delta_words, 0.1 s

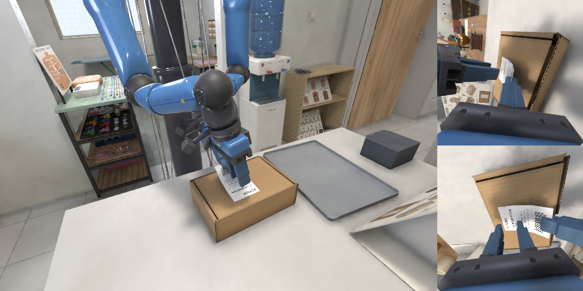R 34 327 404, 22 97 2, -44 8 89, 30. L 2 339 471, 36 61 -70, -28 79 54, 0. Base. Camera 1234, -3 51 86, 100 5 0

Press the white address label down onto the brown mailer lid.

R left 1 down 20 away 1 tipaway 3 ccw 1 tipleft 1 L left 2 down 12 away 3 tipaway 0 B500500500
